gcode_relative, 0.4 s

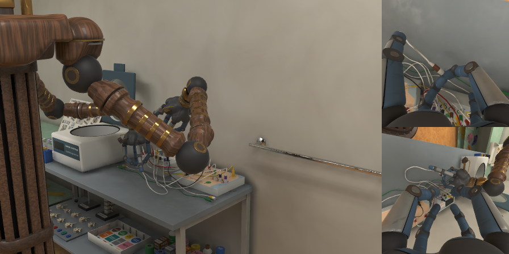R 558 -116 316, 0 70 -71, 71 50 49, 44, tips 0 -32 179, 32 0 179, 0 32 179, -32 0 179. L 567 86 90, -4 -16 -99, -83 55 -5, 0, tips 0 8 163, 123 0 174, 0 -8 163, -116 0 176. Base. Camera -650 -1413 755, 71 66 -24, 68 -73 -1

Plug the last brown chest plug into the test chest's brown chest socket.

T1 G91 G1 X1.6 Y8.7 Z2.7 A0.0 B0.0 C0.0 S44.1
T2 G91 G1 X-4.3 Y-47.0 Z66.8 A-18.9 B11.2 C17.1 S0.0
T2 M100 (index) -1.9 0.0 0.5
